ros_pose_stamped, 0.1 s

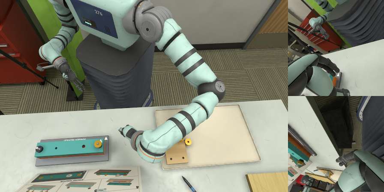R 307 -18 133, 43 87 25, -21 36 -91, 81, tips 13 -10 103, 18 89 104, 3 90 105. L 395 326 134, 1 0 -100, 21 98 0, 41, tips 13 -13 105, 18 -66 105, 3 -67 105. Base. Camera 550 440 792, -45 -21 -87, -47 88 3
right_pose: {position: {x: 0.3072, y: -0.0180, z: 0.1334}, orientation: {x: -0.564, y: 0.244, z: -0.043, w: 0.788}}
right_gripper: {position: 0.0806}
right_thumb: {thumb_x: 0.0126, thumb_y: -0.0103, thumb_z: 0.1033}
right_index: {index_x: 0.0178, index_y: 0.0890, index_z: 0.1043}
right_middle: {middle_x: 0.0034, middle_y: 0.0896, middle_z: 0.1053}
left_pose: {position: {x: 0.3953, y: 0.3262, z: 0.1342}, orientation: {x: 0.104, y: 0.995, z: -0.002, w: 0.003}}
left_gripper: {position: 0.0410}
left_thumb: {thumb_x: 0.0126, thumb_y: -0.0127, thumb_z: 0.1046}
left_index: {index_x: 0.0178, index_y: -0.0660, index_z: 0.1053}
left_middle: {middle_x: 0.0035, middle_y: -0.0666, middle_z: 0.1050}
base: {forward: 0.0000, left: 0.0000, turn_left: 0.000}

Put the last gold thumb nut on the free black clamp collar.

right_pose: {position: {x: 0.3071, y: -0.0179, z: 0.1335}, orientation: {x: -0.564, y: 0.244, z: -0.044, w: 0.788}}
left_pose: {position: {x: 0.3830, y: 0.3456, z: 0.1324}, orientation: {x: -0.013, y: 1.000, z: -0.002, w: 0.002}}
left_gripper: {position: 0.0412}
left_thumb: {thumb_x: 0.0127, thumb_y: -0.0129, thumb_z: 0.1046}
left_middle: {middle_x: 0.0035, middle_y: -0.0662, middle_z: 0.1050}
base: {forward: 0.0000, left: 0.0001, turn_left: 0.000}
